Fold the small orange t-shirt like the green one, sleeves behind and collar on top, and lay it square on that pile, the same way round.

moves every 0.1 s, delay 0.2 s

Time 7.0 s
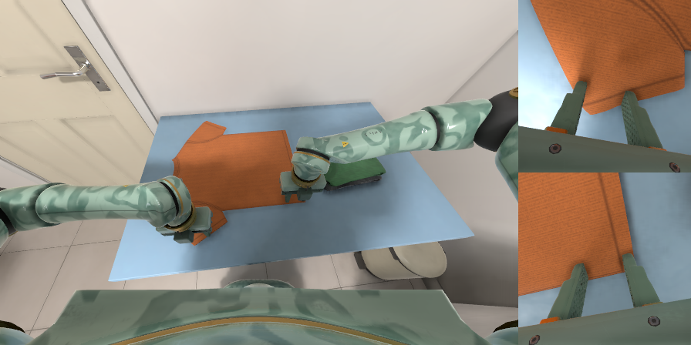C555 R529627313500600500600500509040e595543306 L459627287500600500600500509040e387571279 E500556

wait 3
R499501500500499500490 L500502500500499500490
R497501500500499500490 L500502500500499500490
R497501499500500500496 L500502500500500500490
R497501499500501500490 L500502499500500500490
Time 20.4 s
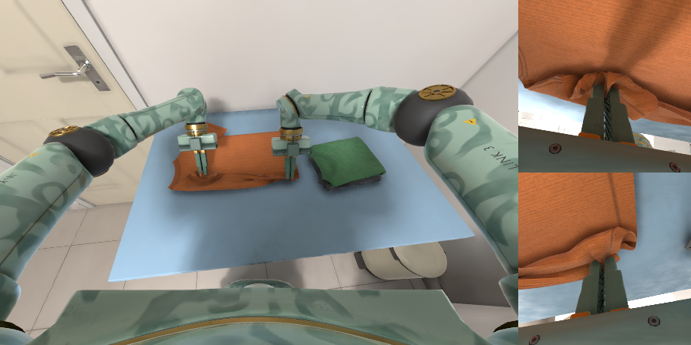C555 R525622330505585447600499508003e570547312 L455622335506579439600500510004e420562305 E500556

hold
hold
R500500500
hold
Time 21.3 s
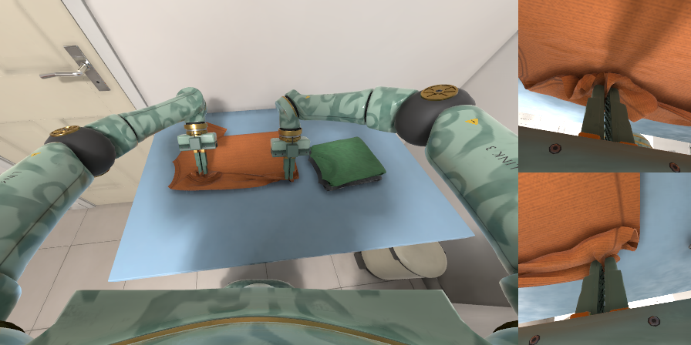C555 R524623329505586450600500508003e571547312 L454622337506580440600500510004e421562305 E500556

R500501501507500501500 L499500509504500500500
R500500501506500500500 L499500508503500500500
R500500501505500500511 L499500506502500500510
R502500500 L500500503
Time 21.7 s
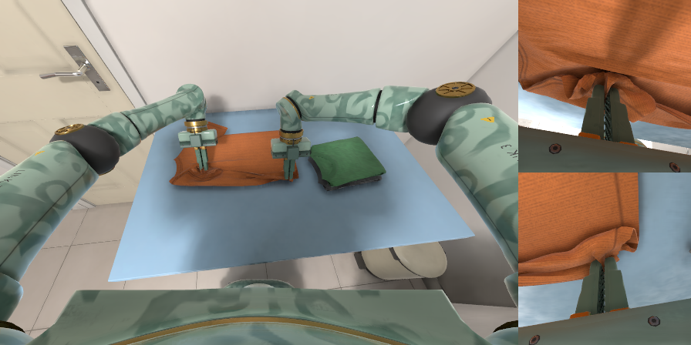C555 R524623330504591458600500508003e575546311 L454622340506582443599500510004e423562306 E500556

R504500500500500500512 L500500501501500500513
R504499500
R504499499500500500510 L500499499500500500510
R504500499
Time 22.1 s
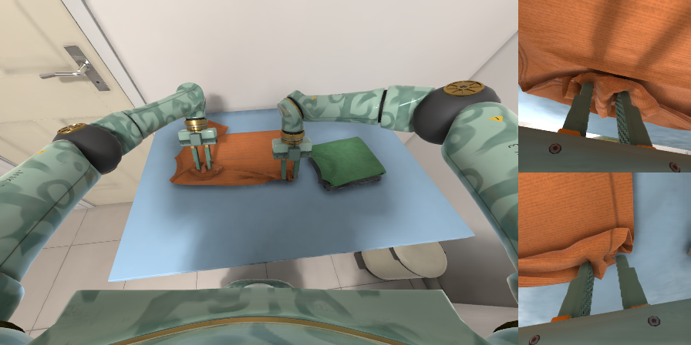C555 R525623331504592461600500508026e577545311 L454623341506583445600500510026e424562306 E500556

R504500500
hold
R501499499
hold
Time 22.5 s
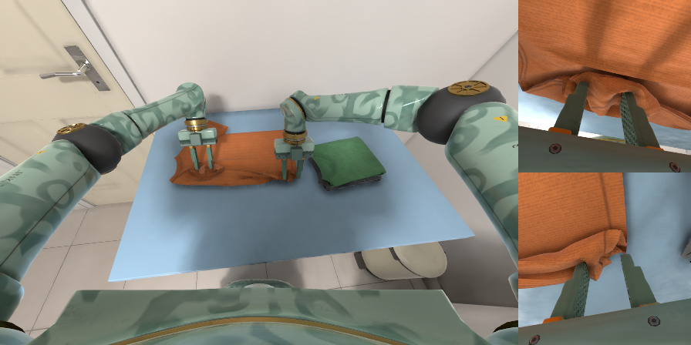C555 R527623331504592461600500508036e578545311 L454622341506583444600500510036e424562306 E500556

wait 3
R501499500
R502499501
hold
hold
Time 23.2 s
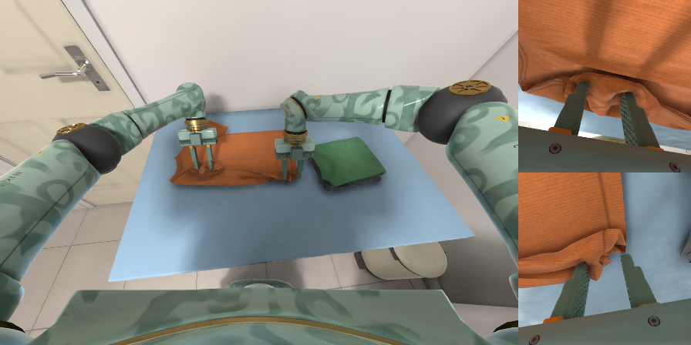C555 R527623330504592461600500508036e578545311 L454622341506583444600500510036e424562306 E500556

hold
R500498501501500500500 L500498501501500501500
R500495502502500500500 L500495502503500501500
R499492502503500500500 L500492502504500500500
R499490502503500500500 L499490502504500500500
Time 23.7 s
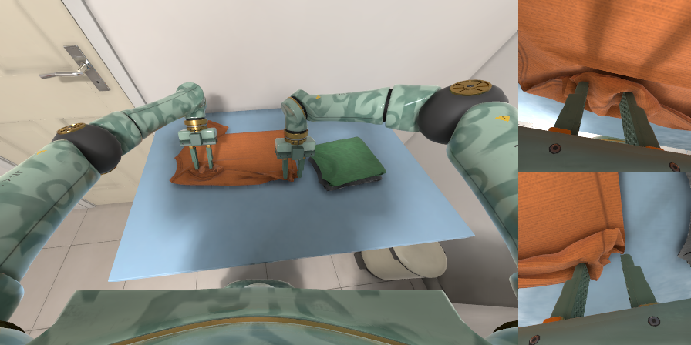C555 R528623331504592461600500508036e579545311 L454622342505583445600500510036e424561306 E500556

R500488501503500501500 L499487502505500500500
R500485501505500501500 L500485502507500501500
R500483502509500500500 L500483502511500501500e479495494
R499481501512499501500 L500481502515500501500e474496491
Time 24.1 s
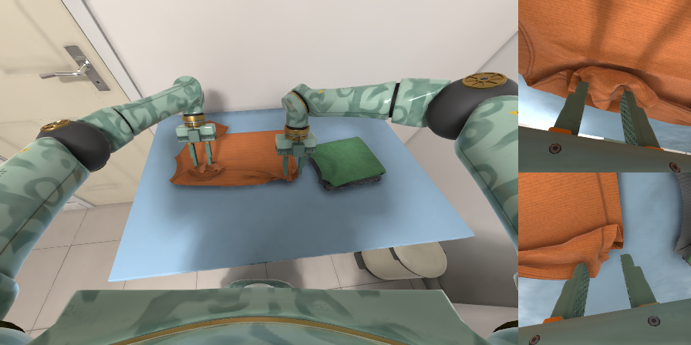C555 R527619332503594465600500508036e581542311 L454618343505587451600500510036e419559305 E500556

R499480501513500501500 L500480501516500501500
R500481500512500501500 L500481501514500501500
R500483500510500501500 L500483500512500501500
R499486500508500501500 L500486500509500501500
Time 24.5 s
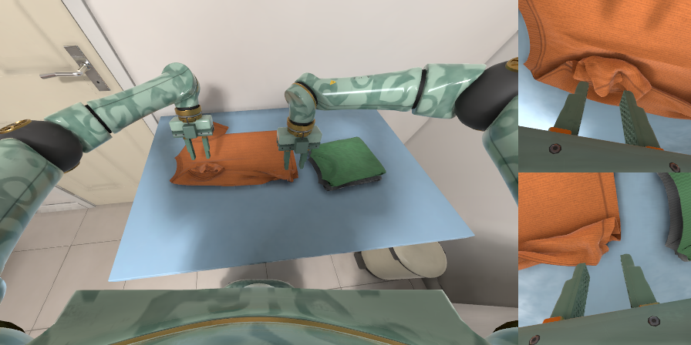C555 R527610333502599483600499508036e588534308 L454609344503596472600500510036e406555301 E500556

R499492499 L500492500
L500498500501500500500
R501500500500500500500 L500500499
hold
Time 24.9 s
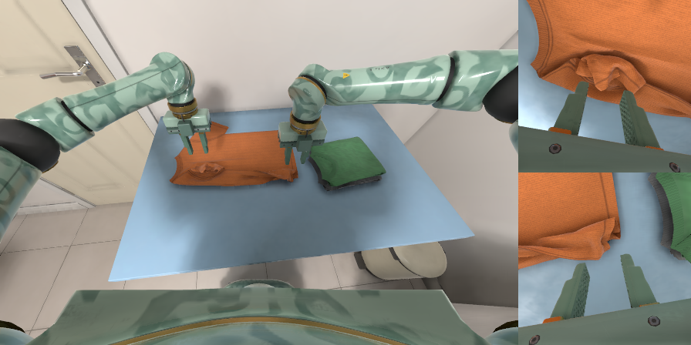C555 R527605333501600493600500508036e590531308 L454605344502598483599500510036e403554300 E500556

R500500499500500500504 L500500499500500500504
R499505498501500500500 L500505497502500500500
R498511497502499500500 L501510494504500500500
R498515495502499500500 L501514492506500501500
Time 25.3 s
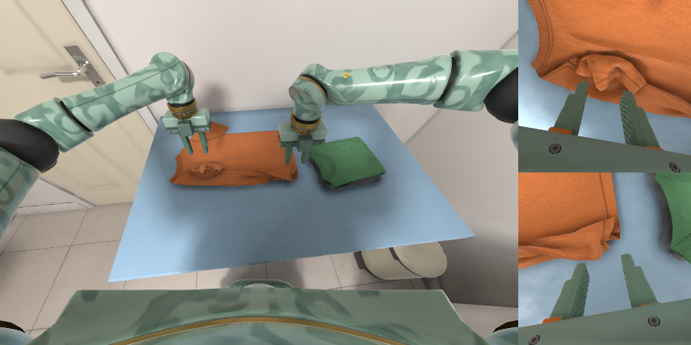C555 R527605333501600493600500508040e591531307 L453605344502599483599500510036e403554300 E500556

R498518495503499500500 L500517491508500501500
R498519496504499500500 L500518492509500500500
R498519497504499501500 L500518494509500500500
R498518498 L500517496
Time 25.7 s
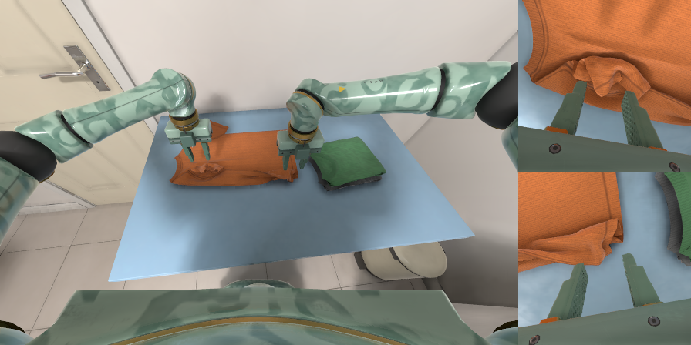C555 R527612331501600496600500509040e590535308 L454611341500600492599500510040e399558297 E500556

R500517499501500500500 L500516498502500501500
R500514499 L500513499
R500511499 L500510499
R500508499 L500507498
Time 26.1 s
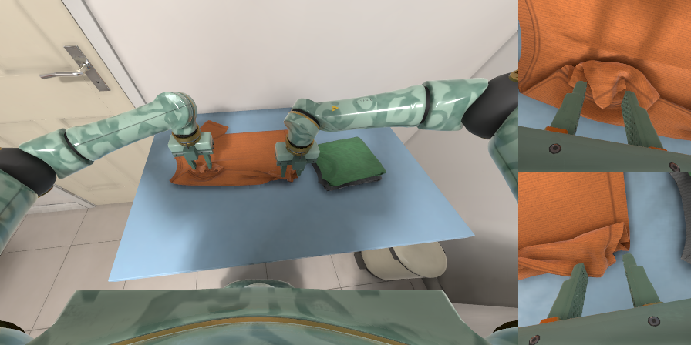C555 R526620331500600500599500510040e590540308 L454619339500600500599500510040e397563293 E500556

R500505499 L500505499
hold
R500500500
R500500500500500500490 L500500499500500499490
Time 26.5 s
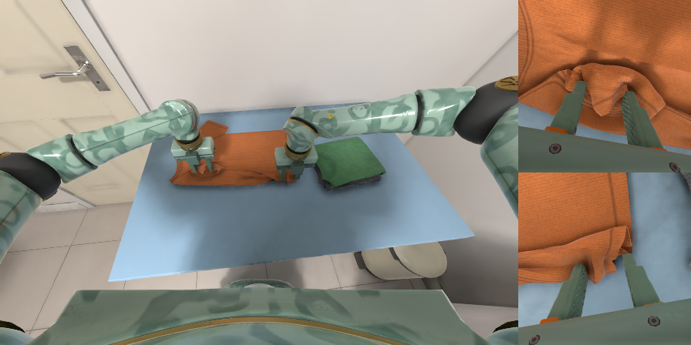C555 R526624330500600500599500510040e589542308 L454622339499600500599501510040e398565293 E500556

R500500499500500500490 L500500499500500500490
R500499499500500500496 L500500500500500500496
hold
hold
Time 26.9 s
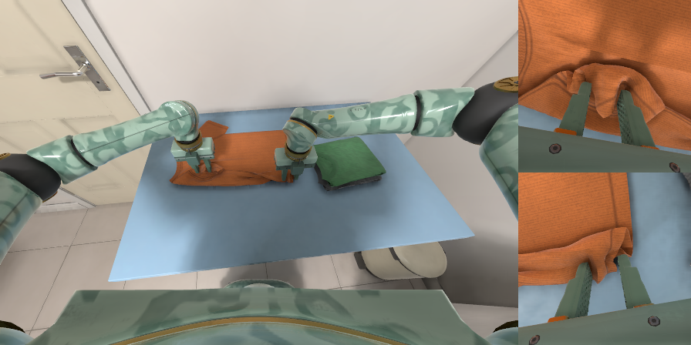C555 R526624330500600500599500510030e589542308 L454623339500600500599500510030e398566292 E500556

L500499499
R500500500500500500490 L500499499500500500490
hold
R500500499500500500497 L500500500500500500497
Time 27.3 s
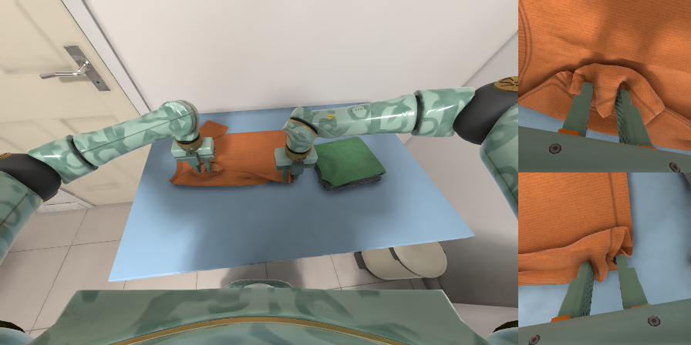C555 R526624330500600500599500510027e589542308 L454623339500600500599500510027e398566292 E500556

hold
hold
R500499500500500500493 L500499499500500500493
R500499500500500500493 L500499499500500500493
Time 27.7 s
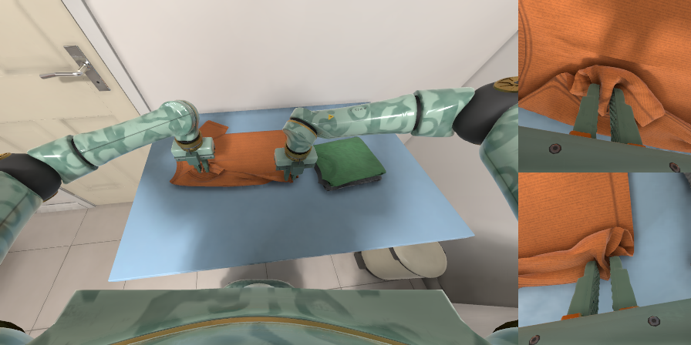C555 R526624330500600500599500510014e589542308 L454623339500600500599500510014e398566292 E500556

hold
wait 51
R500498499 L500496497
R500497498 L501492494
R501496498 L501490492
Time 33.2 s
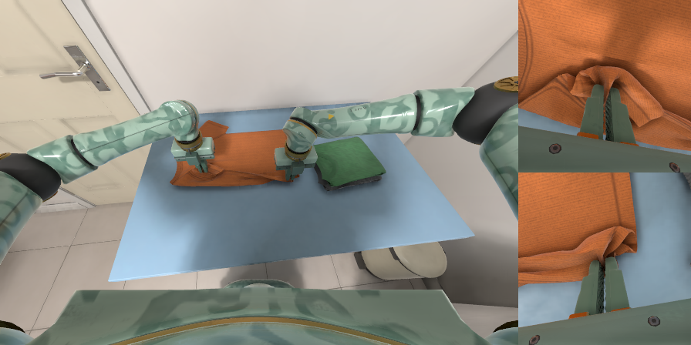C555 R526624330500600500599500510005e589542308 L454623339500600500599500510005e398566292 E500556

R501496498 L501489490
R500495497 L501488488
R500495496 L501488486
R500496495 L501488484
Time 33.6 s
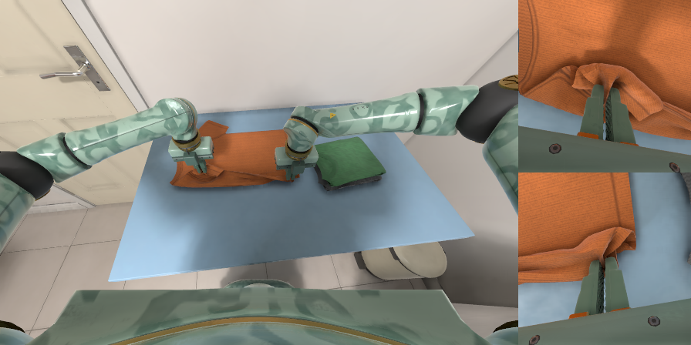C555 R526623330500600500599500510005e590541308 L454619336500600500599500510005e396563292 E500556

R500496495 L502490482e494497496
R501496494 L502492479e494498495
R501496493 L503493476e493497496
R501497491 L503493473e493496496
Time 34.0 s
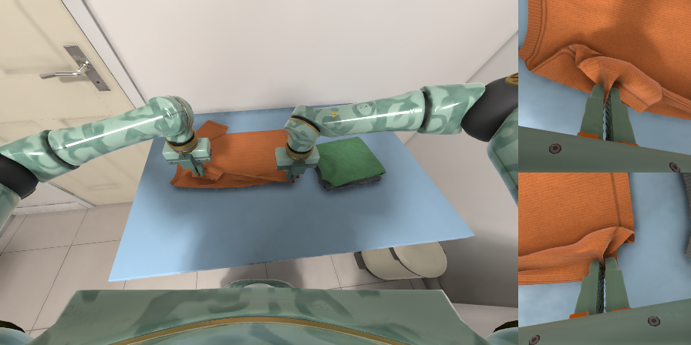C555 R526621328500600500599500510005e590540308 L455614329500600500599500510005e393561290 E500556

R500497490 L503495471
R501497490 L504496469
R501499489 L503498470
R501501488 L503502471498500500500
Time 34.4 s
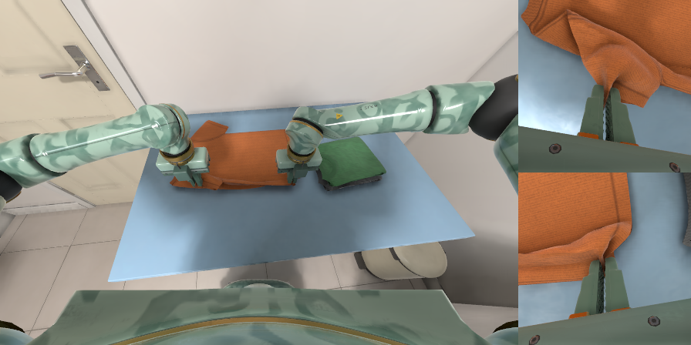C555 R526620324500600500599500510005e592539307 L456611318500600500599500510005e389559288 E500556

R501502489 L503506472
R501504489 L503512473498500500500
R501505489 L503516474497500500500
R501506489 L503516476497500499500
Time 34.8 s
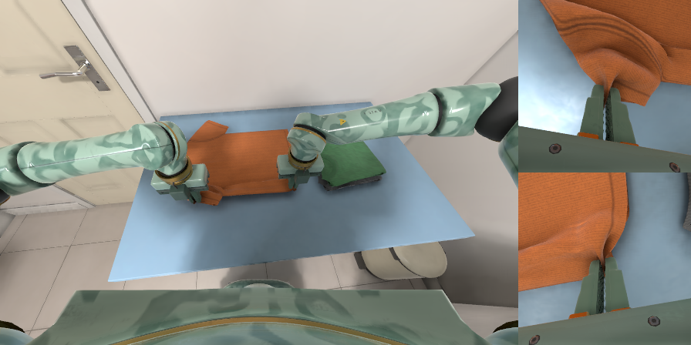C555 R527620319500600500599500510005e594539306 L458613303500600499599500510005e387560285 E500556

R500506490 L503515477498501499500
R500505489 L503512478497500500500
R501504489 L503509480497500500500
R501503491 L503507482497500500500e501510495
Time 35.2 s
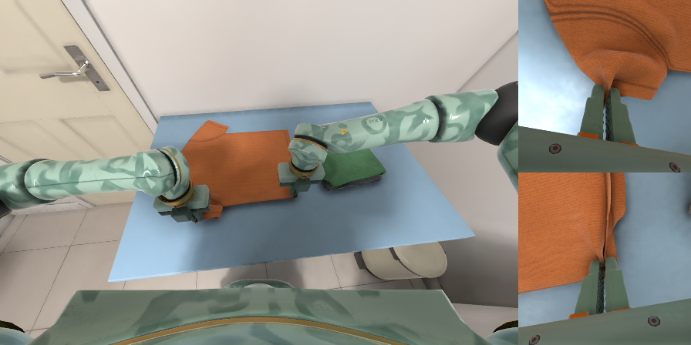C555 R527623315500600500599500510005e594541306 L459620294501600496600500510005e387564283 E500556

R501503491 L502506483496500500500
R501502491 L502505484496500499500
R501502492 L502504486496500499500
R501502494 L501503488497500500500
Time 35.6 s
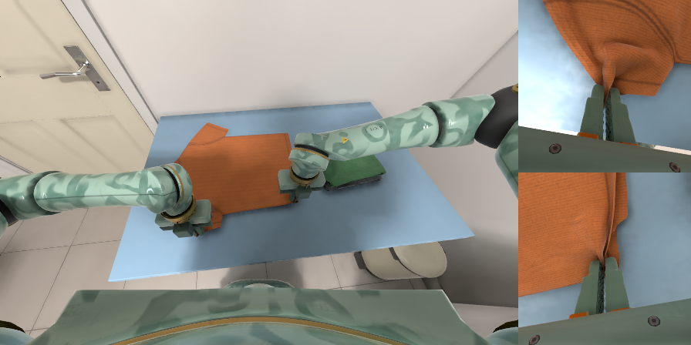C555 R528624311500600500599500510005e594542306 L460624287500600491600500510005e388568282 E500556

R500502494 L501502490498500500500
R500501494 L501502491498500500500
R500501495 L501501493498500500500
L501500496
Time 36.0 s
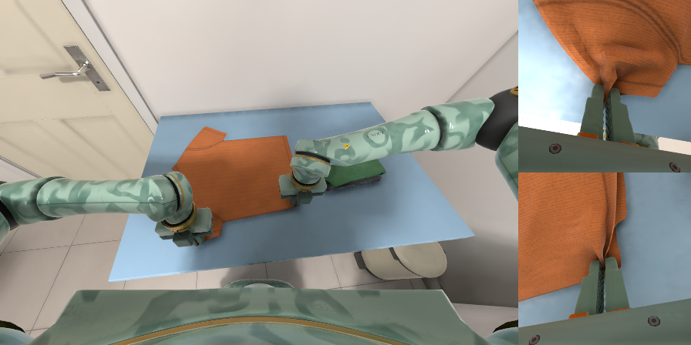C555 R528626308500600500599500510005e595543306 L461625281501599486600500510005e388570281 E500556

hold
hold
R500502498 L500502499
R501504497 L500504498
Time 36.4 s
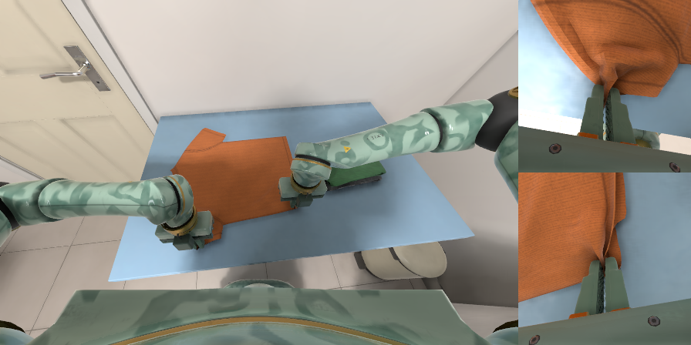C555 R528626307500600500599500510005e595543305 L461626279501599485599500510005e388570281 E500556

R501504498 L500504498
R501503499500500500508 L500503499500500500507
R501502499
R503501500500500500510 L500501499500500500511
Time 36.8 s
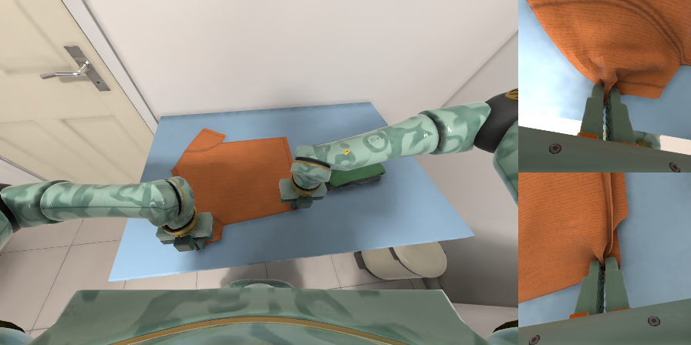C555 R528627307500600500599500510005e595544306 L461627279501599485600500510005e388571281 E500556

R504501500
R505501500501500500510 L500501499500500500510
R505501500
R505501500500501500510 L500501500500500500510
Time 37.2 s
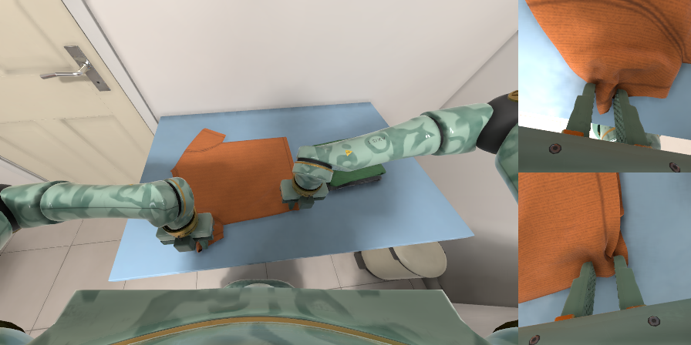C555 R529627306500600500599500510031e596544305 L461627279501599485600500510032e388571280 E500556

R506501501
R505501501500500500509 L500501500499500500508
R505500500
R504500500
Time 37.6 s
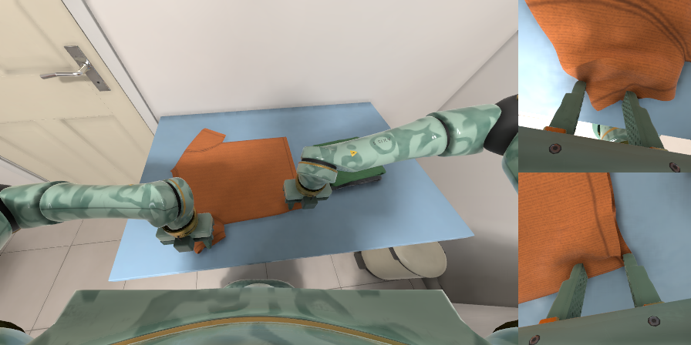C555 R531628307500600500600500510050e598544304 L461627279502599485600500510049e388571280 E500556

hold
hold
hold
R501496500500504499500 L500497500500502500500
R500491500500508500500 L500492500500505500500
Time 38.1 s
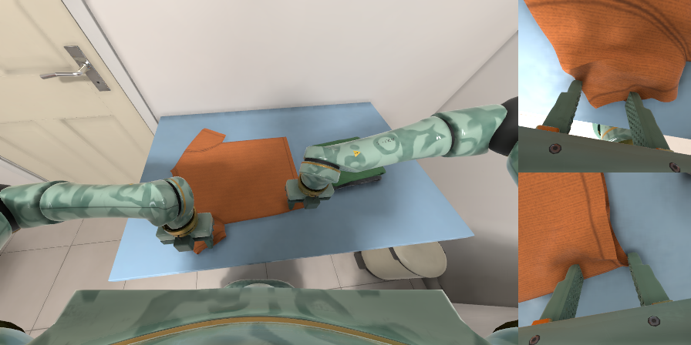C555 R533627307500600500600500510051e599544303 L461627279502599484600500510049e388571280 E500556

R500489500500510500500 L500489500499506500500
R500490499500511500500 L500489500499507500500
R500491500500511500500 L500491500499507500500
R500493500500512500500 L501494500499507500500
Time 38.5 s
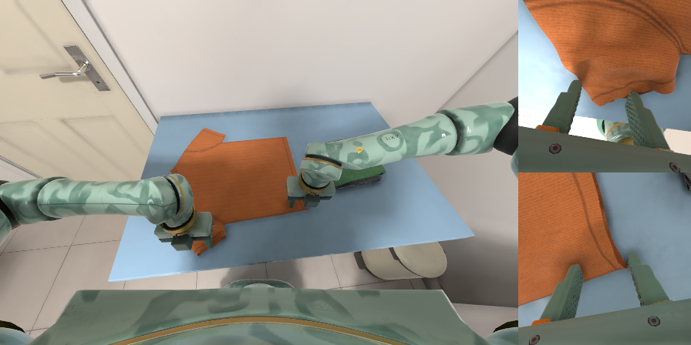C555 R533625307500600500600500500051e600543303 L461624279501599483600500504050e388569282 E500556

R500496500500514500500 L501496501499509501500
R500497500500516500500 L500498500499511501500
R500498500500517500500 L500499500499511500500
R500498499500517500495 L501498500499511500496
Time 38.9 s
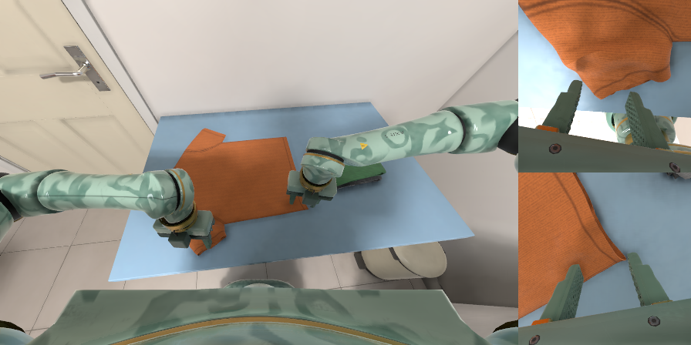C555 R533622307500600500598500481051e601542303 L461621279498598482600500492050e390567285 E500556

R499498499500517501500 L501498500499512501500
R499498500500518501495 L501498500499512501494
R500499500500518500500 L500499500499512500500
R499499499500518500496 L500499500499512500496e505503503
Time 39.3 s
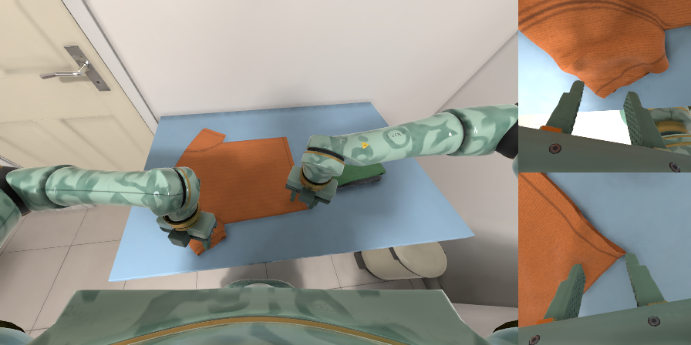C555 R532621307500600500588500453042e602545302 L461621279493598481596501472042e393567288 E500556

R499498499500518500500 L500499500499512501500
R500498500500518500496 L501499500499512501496
R500499500500518500500 L501499500499512500500
R499499499500517500496 L501499500499511500496
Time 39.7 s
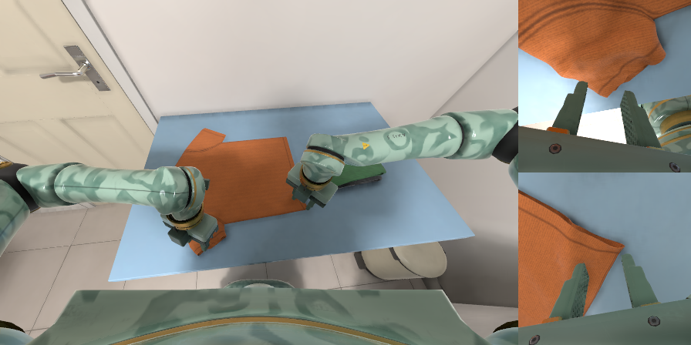C555 R532620307500600500574500433038e602546301 L462620279490598481590501457038e395567289 E500556

R498499500501517500500 L501499500499511501500
R499499500501517500500 L501499499499511501500
R500499499500516500500 L501499500499511500500
R499499499500516500500 L501499500499511500500
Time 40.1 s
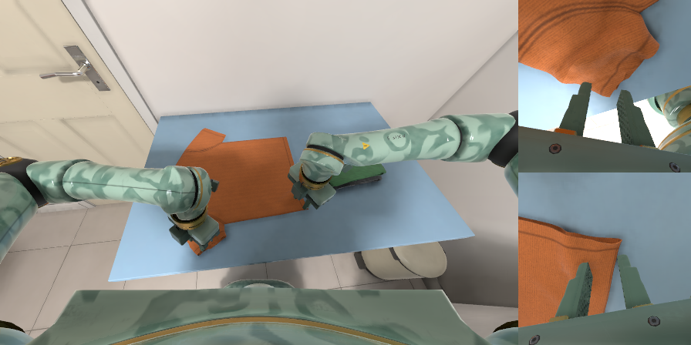C555 R532620307500600500553500415030e602548301 L462620280486597481581501441030e397567291 E500556

R499500500500516500500 L501499500500511500500
R499500500500515500500 L501500500500510501500e506503503
R499500500500514500500 L501500499499509501500
R499499499500512500500 L501500499499508500500
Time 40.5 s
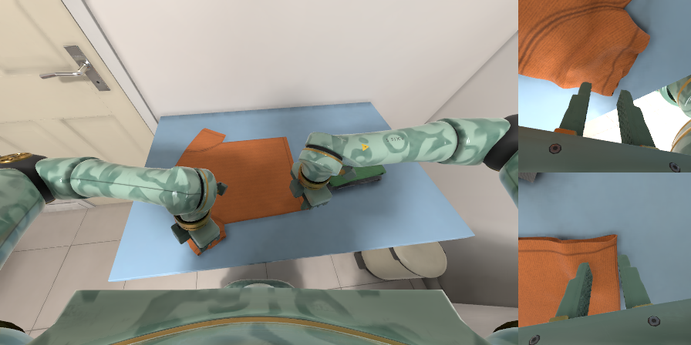C555 R532620307501600500531500405030e602550301 L463620280482597483570500428030e400567293 E500556

R499499499500507501500 L501499500500505500500
hold
hold
R500500500
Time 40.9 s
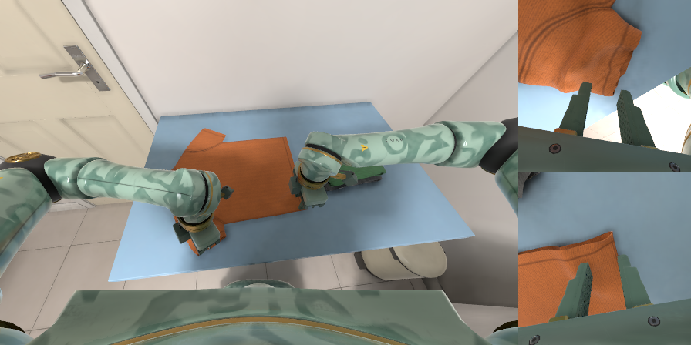C555 R531619307500600500514500401030e602552300 L463620280480597484561500421030e402568294 E500556

hold
R501501500 L501501500500500499500
R502503501 L502503501501500498500
R503504502 L502505502503500497500
R503506502 L503506502503501496500
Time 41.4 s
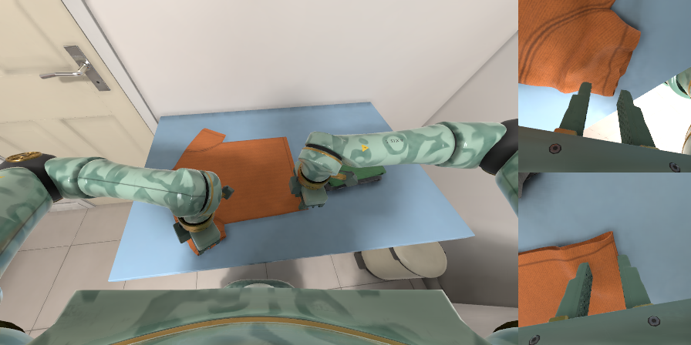C555 R531620307500600500514500401030e603552300 L463620280480597485561500421030e402568294 E500556

R502507501501499499500 L504507502504501495500
R502508501 L504508502505501494500
R501509500500499500500 L502508502503500495500
R501509499 L501508501502500497500
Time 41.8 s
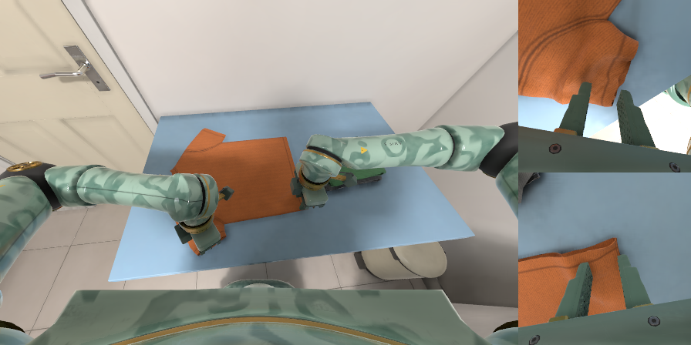C555 R532622308500600500514500401030e603553300 L464623281485598489560500420030e400572291 E500556

R500507500 L501507500
R500506500 L500506500501500499500e498509492
R500504500 L500504500501500499500
R500503500 L500503499501500499500
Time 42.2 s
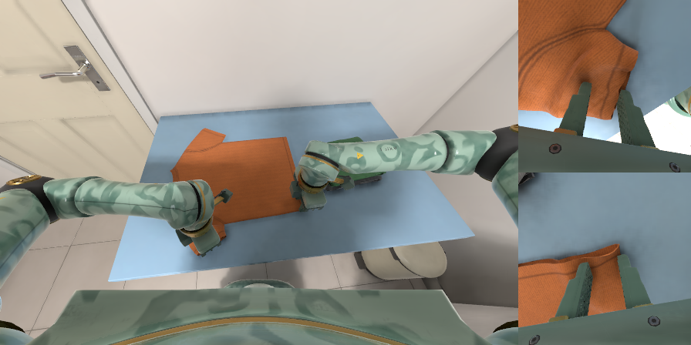C555 R533626308500600500515500401030e603555299 L465626282490599493560500420030e398576287 E500556

hold
L500502500
hold
hold
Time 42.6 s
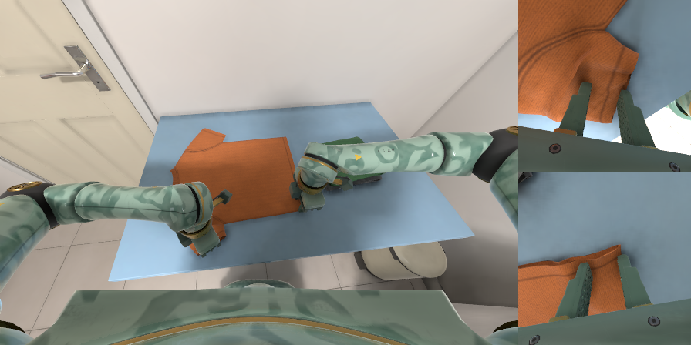C555 R533627308500600500515500401030e603556299 L465627282492599494560500420030e397577285 E500556

R500501501500500500492 L499502501500500500492
R500501502500500500490 L499502502500500500490
R499501502 L498502501499500500496
R499501502499500500492 L498502502499500500491
R500501503 L498502502
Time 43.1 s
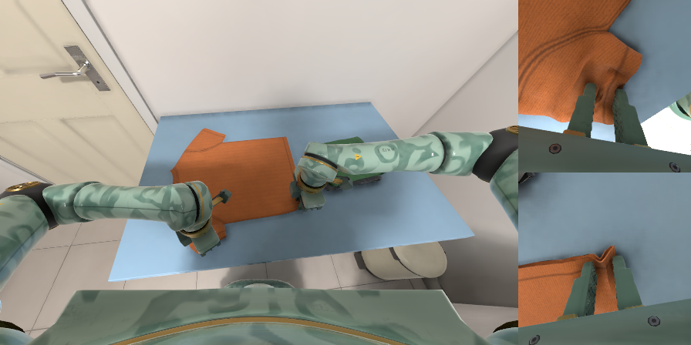C555 R533627309500600501515501401020e603556299 L465627282492599494560500420019e397577285 E500556

R500501503500500500497 L498502502500500500497
R500502503 L498502502
R499501503500500500495 L498502502500500501495
R499501504 L498502503
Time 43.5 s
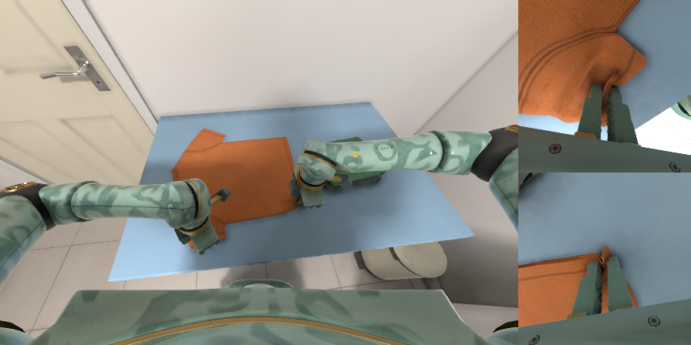C555 R532627310500600500515500401008e602556300 L464627283492599494560500420008e396577284 E500556

L498502503
R500502502 L498502502
hold
hold
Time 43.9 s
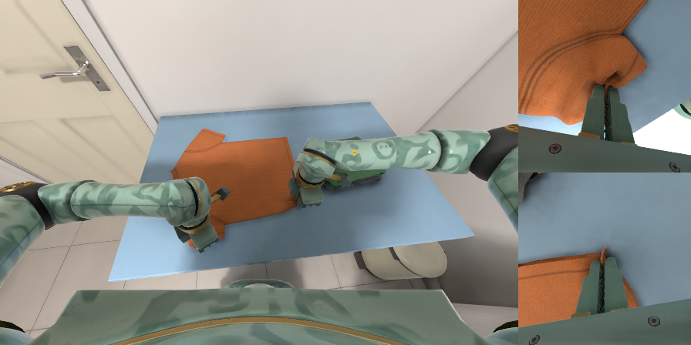C555 R532627311500600500515500401003e602556300 L464627284491599494560500420004e396577284 E500556

hold
R500501499 L499501499499499500500
R500500498 L499500498498500500500
R500499496 L500499497497500501500
R501498494500501500500 L500498495495500501500
R501497492 L500497493494500501500
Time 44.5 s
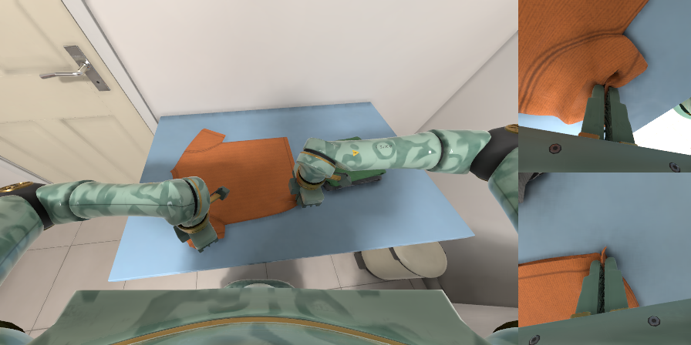C555 R532627311500600500515500401003e602556300 L463627284492599493560499420004e396576284 E500556

R501496491500501500500 L500496491494500501500
R501497489 L500496489493501501500
R501498488500501500500 L500497488493501501500
R501498486500502500500 L499498487492501500500
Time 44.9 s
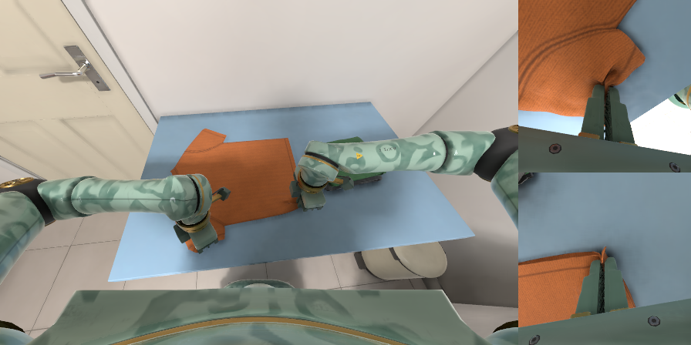C555 R533626308500600500514500401003e603555299 L463626281490598485560494420004e396575286 E500556

R501498486500502500500 L498498486492501500500
R501499486 L498498486493501501500
R501500487500501500500 L499499487494501501500
R501500490 L499499490495500500500
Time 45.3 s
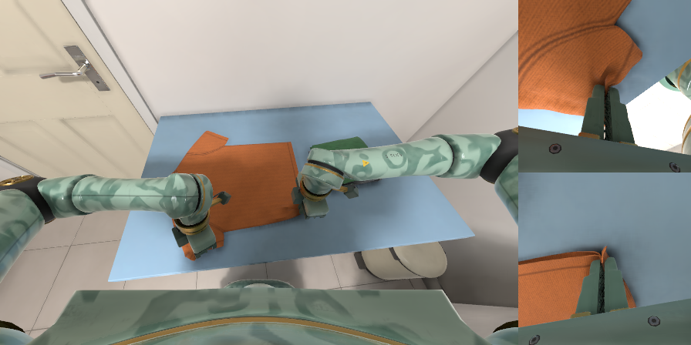C555 R533625302500600500511500401003e604556298 L463625275489596474559485420004e396574286 E500556

R501499492 L499499493496500500500
R500498496 L499497498498502501500
R500498500 L500494504500504501500
R500497503500501500500 L500492508501505501500
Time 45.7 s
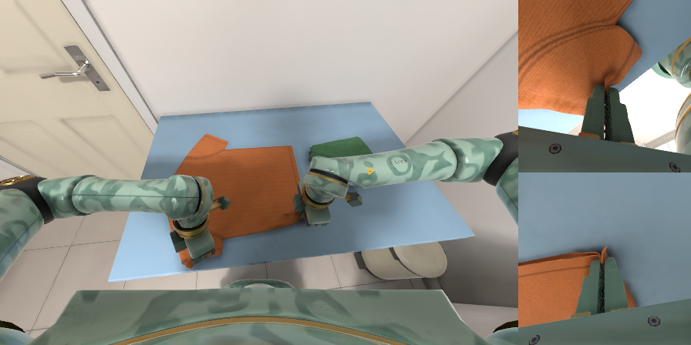C555 R534625298500600500510500401003e605556298 L463624271488594467558479421004e396574286 E500556

R500496504 L499490511502506502500
R499495504 L498487512503508503500e508489512
R499495505 L499485514503509503500
R500494505 L499484516502510503500
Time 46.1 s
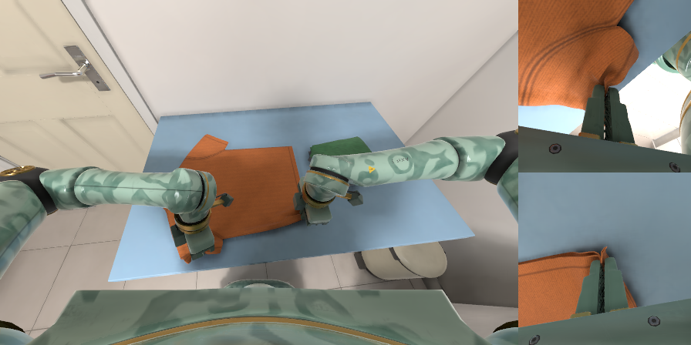C555 R534624298500600500509500400003e605555298 L462621274484594469553482417004e399571290 E500556

R500494506 L498483518503511503500
R499494506 L498482519503511504500
R499494506 L498482520503511504500
R500494506 L498482520504511503500
